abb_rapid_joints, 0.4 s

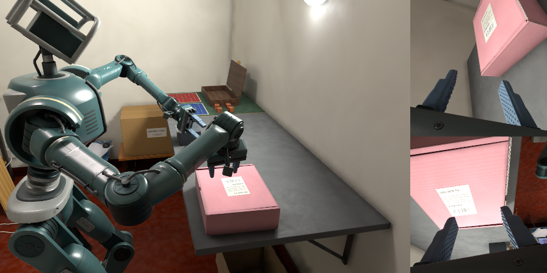R joints 72 51 -62 93 -82 83 -53, 511 -200 196, 8 47 -88, -100 -1 -9, 61. L joints 104 61 -131 110 -141 -14 133, 509 148 181, 50 -80 -32, -16 27 -95, 60. Torso joints 390. Base. Camera 294 -991 666, 18 90 -40, 98 -20 0
T_ROB_R: MoveAbsJ [71.8,51.0,-61.7,92.6,-82.0,83.2,-53.2], vmax, fine, tool0;
T_ROB_R: g_MoveTo 61.2;
T_ROB_L: MoveAbsJ [104.5,61.3,-130.9,109.9,-140.5,-14.3,132.7], vmax, fine, tool0;
T_ROB_L: g_MoveTo 59.7;
Set_torso [389.6];
Set_base [0.0,0.0,0.0];

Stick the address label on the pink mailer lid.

T_ROB_R: MoveAbsJ [66.7,63.8,-57.1,100.9,-77.0,79.1,-62.5], vmax, fine, tool0;
T_ROB_R: g_MoveTo 70.2;
Set_base [0.2,-0.2,0.0];
